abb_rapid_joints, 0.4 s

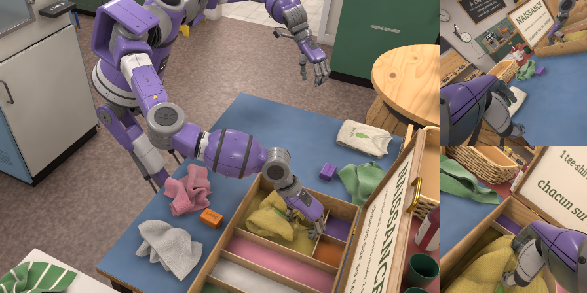R joints 93 41 -73 59 63 -48 21, 674 -310 826, -6 0 -100, 100 0 -6, 51, tips 16 10 124, 21 79 125, 4 74 125, -12 77 122. L joints 97 69 -74 119 64 -47 26, 521 199 960, 14 -8 -99, -86 49 -17, 46, tips 15 -16 124, 21 -77 126, 4 -78 125, -13 -78 122. Torso joints 417. Base. Camera 765 -1006 1699, -33 67 -66, 89 45 0
T_ROB_R: MoveAbsJ [92.7,41.2,-73.4,58.7,62.7,-48.4,21.4], vmax, fine, tool0;
T_ROB_R: g_MoveTo 51.3;
T_ROB_R: Set_thumb [16.2,10.2,123.8];
T_ROB_R: Set_index [21.1,78.6,124.6];
T_ROB_R: Set_middle [4.0,74.3,124.7];
T_ROB_R: Set_ring [-12.5,77.3,121.9];
T_ROB_L: MoveAbsJ [96.5,69.4,-74.2,118.6,63.7,-46.7,25.7], vmax, fine, tool0;
T_ROB_L: g_MoveTo 46.5;
T_ROB_L: Set_thumb [14.9,-16.1,124.4];
T_ROB_L: Set_index [21.2,-77.3,125.6];
T_ROB_L: Set_middle [4.1,-77.9,125.4];
T_ROB_L: Set_ring [-12.7,-78.2,121.6];
Set_torso [416.7];
Set_base [0.0,0.0,0.0];

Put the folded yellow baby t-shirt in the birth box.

T_ROB_R: MoveAbsJ [92.8,39.9,-73.2,56.0,63.3,-47.8,19.7], vmax, fine, tool0;
T_ROB_R: g_MoveTo 61.5;
T_ROB_R: Set_thumb [14.0,6.3,123.9];
T_ROB_R: Set_index [21.1,82.6,125.7];
T_ROB_R: Set_middle [4.2,84.7,125.3];
T_ROB_R: Set_ring [-12.5,80.8,121.9];
T_ROB_L: MoveAbsJ [96.5,69.1,-74.2,118.2,63.8,-46.7,25.6], vmax, fine, tool0;
T_ROB_L: g_MoveTo 46.7;
T_ROB_L: Set_thumb [15.0,-16.3,124.4];
T_ROB_L: Set_index [21.2,-77.4,125.6];
T_ROB_L: Set_middle [4.1,-77.3,125.3];
T_ROB_L: Set_ring [-12.7,-77.9,121.3];
